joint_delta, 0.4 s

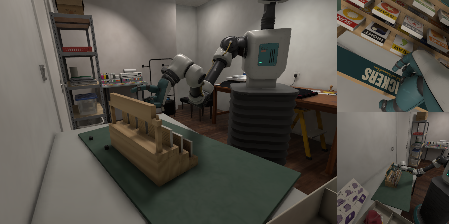R joints 27 27 99 -8 -89 -138, 534 -527 245, 66 -75 -7, -4 6 -100, 44, tips 15 6 124, 15 87 126, 7 44 70, -10 40 61, -21 39 55. Torso joints 395. Base. Camera 1102 -246 387, -92 -26 -29, -26 96 -4

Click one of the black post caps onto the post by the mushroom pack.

R608499542502370433499t500499500i500499500m500499503r500500503l500500504 B500500500
